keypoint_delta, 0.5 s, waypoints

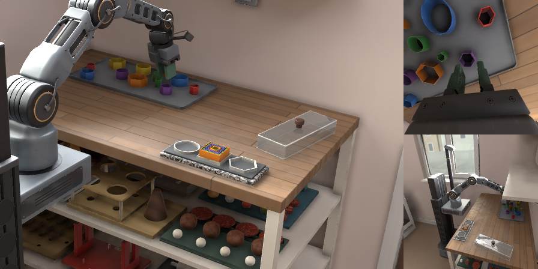R -65 743 2064, 17 97 16, 70 0 -72, 28. Base. Camera 827, 3 42 91, 100 -7 0

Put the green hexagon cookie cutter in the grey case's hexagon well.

R471517571510498507507498504 B500500500
